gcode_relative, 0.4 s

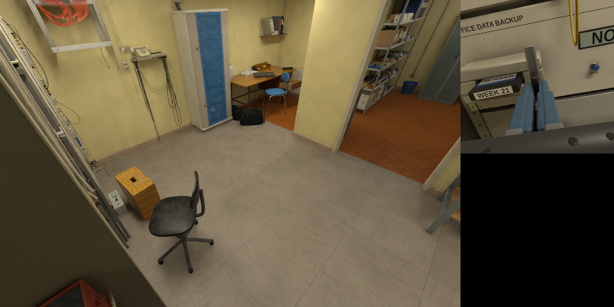R 539 -393 569, 23 -97 1, -97 -23 0, 8. Base. Camera -1498 -1786 1330, 73 -34 -59, -45 -89 -5

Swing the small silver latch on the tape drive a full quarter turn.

G91 G1 X-0.1 Y-0.2 Z-0.5 A-1.9 B8.0 C-0.5 S0.5
